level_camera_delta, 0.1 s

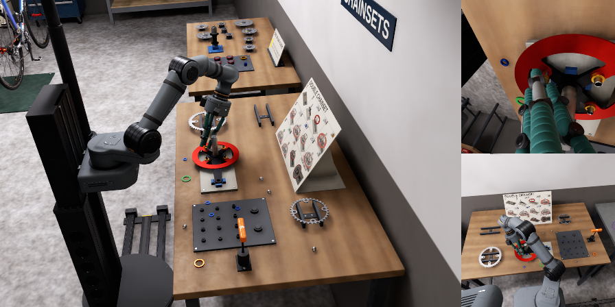R -157 1006 1541, -36 88 -31, 67 47 58, 21. Base. Camera 1070, -3 57 82, 100 5 0

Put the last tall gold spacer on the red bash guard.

R500502500500500500496 B500500500
